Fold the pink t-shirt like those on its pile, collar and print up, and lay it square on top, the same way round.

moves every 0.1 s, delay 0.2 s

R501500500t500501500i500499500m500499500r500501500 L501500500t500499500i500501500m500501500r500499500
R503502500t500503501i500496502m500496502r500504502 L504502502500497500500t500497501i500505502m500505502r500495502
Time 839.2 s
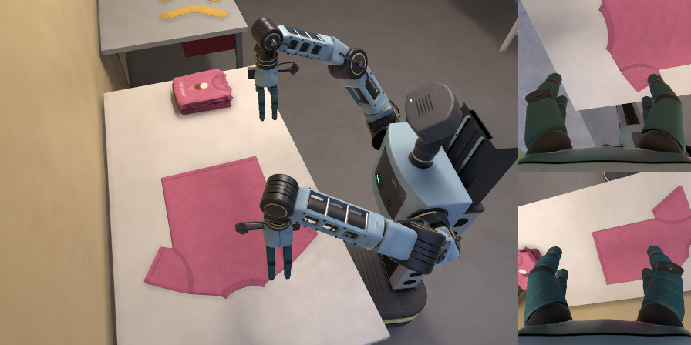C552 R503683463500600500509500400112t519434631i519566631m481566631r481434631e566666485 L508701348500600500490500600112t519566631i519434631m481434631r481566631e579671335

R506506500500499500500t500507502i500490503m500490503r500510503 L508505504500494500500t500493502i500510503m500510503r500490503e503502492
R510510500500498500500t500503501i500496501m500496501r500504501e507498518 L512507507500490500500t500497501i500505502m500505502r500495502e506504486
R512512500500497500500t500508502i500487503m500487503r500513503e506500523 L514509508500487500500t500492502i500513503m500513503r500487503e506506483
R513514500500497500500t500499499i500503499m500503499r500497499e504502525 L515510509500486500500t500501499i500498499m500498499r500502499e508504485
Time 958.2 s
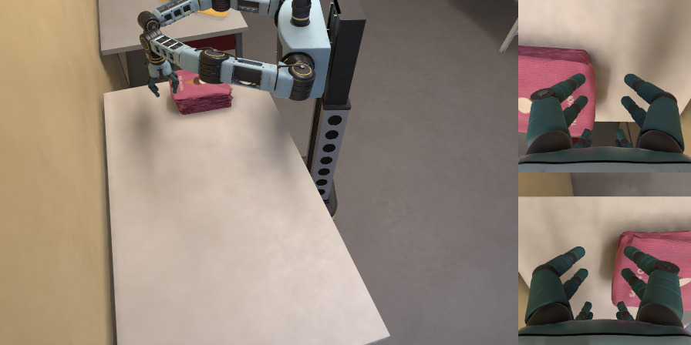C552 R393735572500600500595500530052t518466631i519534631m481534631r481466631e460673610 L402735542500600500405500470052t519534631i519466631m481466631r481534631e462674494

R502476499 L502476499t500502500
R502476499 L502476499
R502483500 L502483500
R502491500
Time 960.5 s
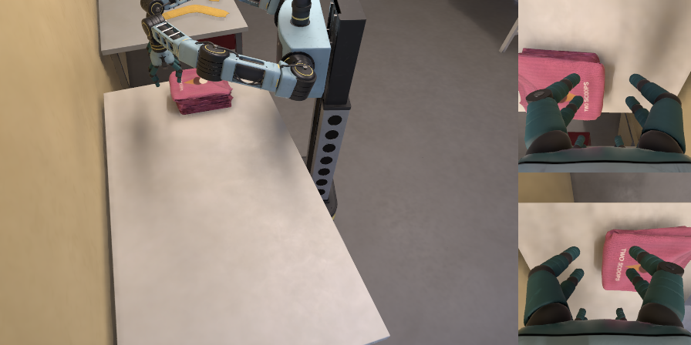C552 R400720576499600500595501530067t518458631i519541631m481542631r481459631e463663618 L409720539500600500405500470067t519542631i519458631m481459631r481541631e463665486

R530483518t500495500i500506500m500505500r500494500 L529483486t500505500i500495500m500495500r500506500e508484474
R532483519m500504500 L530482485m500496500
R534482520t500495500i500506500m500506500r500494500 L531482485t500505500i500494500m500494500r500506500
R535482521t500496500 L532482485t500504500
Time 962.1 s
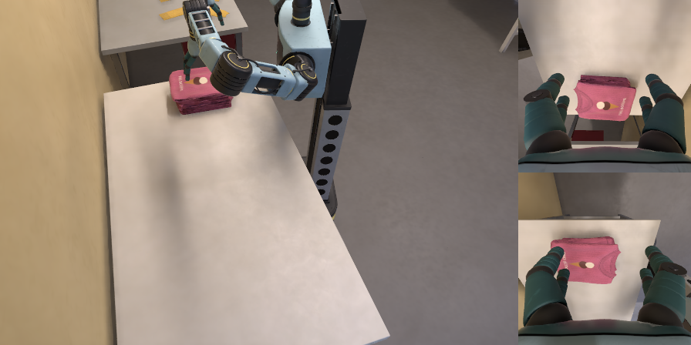C552 R444697604499600499595501530111t518436631i519563631m481563631r481436632e495657657 L449697520500600500405500470111t519564631i519437631m481437631r481563631e480649451

R520489512 L519489491
R514492508 L513493494
hold
L502499498
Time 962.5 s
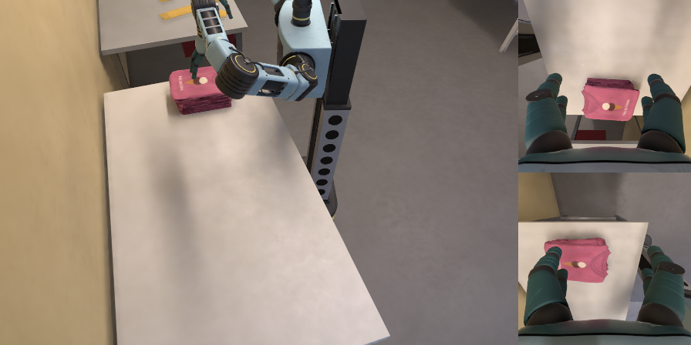C552 R451693608499600499595501530112t518434631i519566631m481566631r481434631e501660662 L456693517500600500405500470112t519566631i519434631m481434631r481566631e484648446

hold
hold
hold
hold
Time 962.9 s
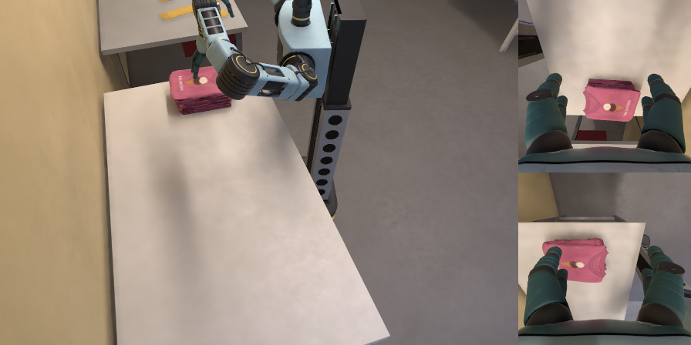C552 R452692609500600500595500530112t518434631i519566631m481566631r481434631e502660662 L457692516500600500405500470112t519566631i519434631m481434631r481566631e484648446

hold
hold
hold
hold
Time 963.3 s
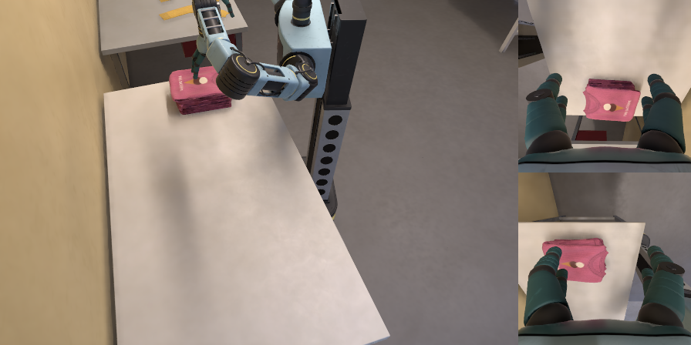C552 R452692609500600500595500530112t518434631i519566631m481566631r481434631e502660662 L457692516500600500405500470112t519566631i519434631m481434631r481566631e484648446

hold
hold
hold
hold
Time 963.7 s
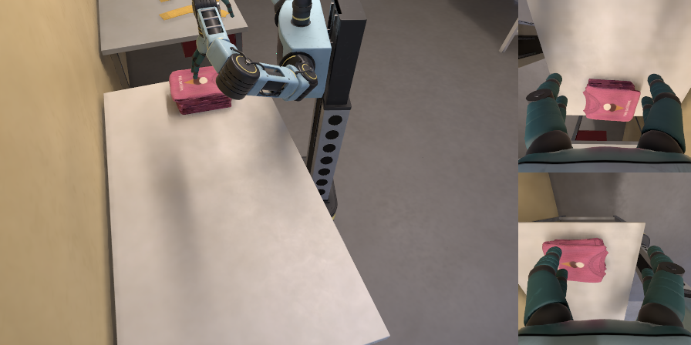C552 R452692609500600500595500530112t518434631i519566631m481566631r481434631e502660662 L457692516500600500405500470112t519566631i519434631m481434631r481566631e484648446

done
